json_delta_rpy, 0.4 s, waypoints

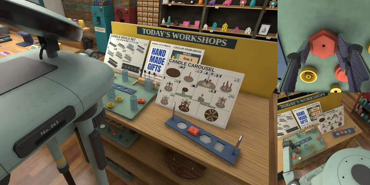R 588 288 35, 0 0 -100, -99 10 0, 50. Base. Camera -120 -442 652, 72 40 -56, 48 -88 -2

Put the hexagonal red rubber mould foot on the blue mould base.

{"arm": {"position": {"x": -7.2, "y": -60.3, "z": 103.6}, "rotation": {"roll": -0.1, "pitch": 0.2, "yaw": -0.9}, "grip": 0.34}}
